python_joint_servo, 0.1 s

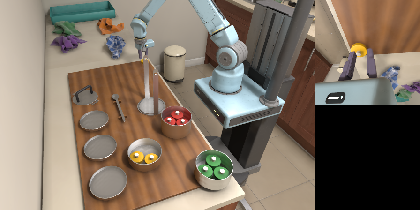R joints 62 39 19 106 -30 45 39, 394 -375 910, 0 0 -100, 99 13 0, 27. Torso joints 526. Base. Camera 730 831 1544, -27 -74 -62, -94 34 0
arm.servo_j([1.075, 0.673, 0.325, 1.847, -0.525, 0.778, 0.676])
arm.gripper.move(0.027)
torso.move(0.526)
base.move(0.000, 0.000, 0.000)

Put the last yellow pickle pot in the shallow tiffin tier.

arm.servo_j([1.118, 0.687, 0.319, 1.820, -0.527, 0.792, 0.619])
